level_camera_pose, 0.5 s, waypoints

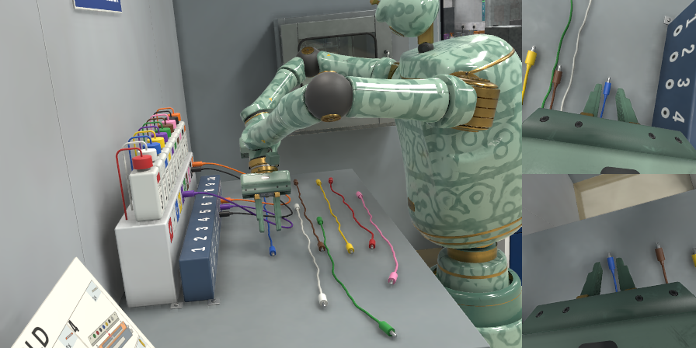R -43 440 1758, -2 86 51, 100 0 3, 26. L -21 441 1228, 2 87 -50, -100 0 -4, 26. Base. Camera 504, -2 25 97, 100 9 0
R489610689498586551600500503026 L495610557502587450400500496026 B500500500

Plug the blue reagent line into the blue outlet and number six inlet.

R489623689498586550600500503026 L495622556502587450400500495026
